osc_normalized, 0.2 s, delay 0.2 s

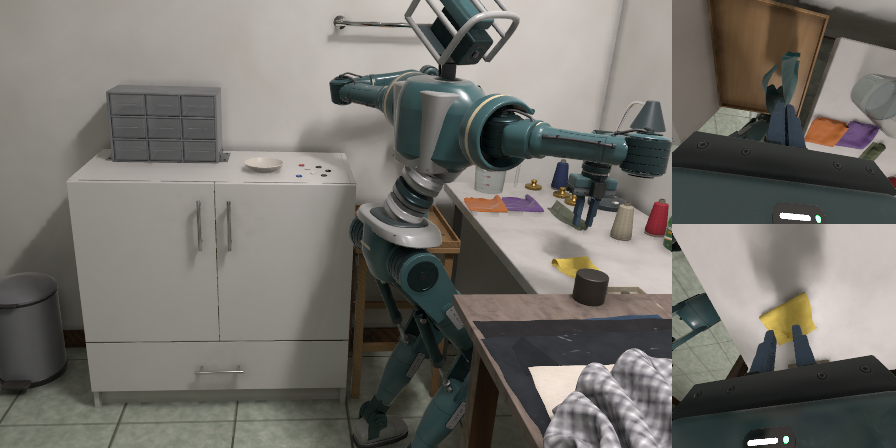R 332 -239 885, -6 2 -100, 95 -30 -7, 24. L 247 467 964, 1 0 -100, 94 -33 1, 1. Base. Camera -842 -1400 1416, 36 87 -35, 93 -37 4

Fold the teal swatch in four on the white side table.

[0.000, 0.000, 0.000, 0.000, 0.000, 0.000, 0.57, 0.000, 0.000, 0.000, 0.000, 0.000, 0.000, 1.00, 0.000, 0.000, 0.000]
